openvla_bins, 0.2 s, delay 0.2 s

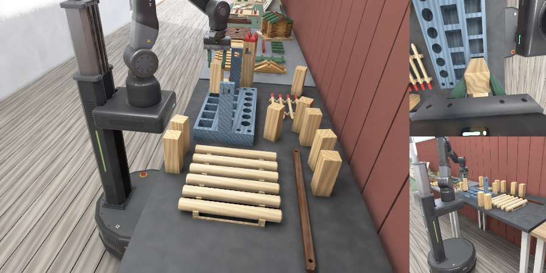R 52 -312 1264, -1 83 55, -98 -11 14, 49. Base. Camera 1454, 1 -83 -56

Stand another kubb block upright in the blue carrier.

128 132 131 130 127 130 92 128 128 128
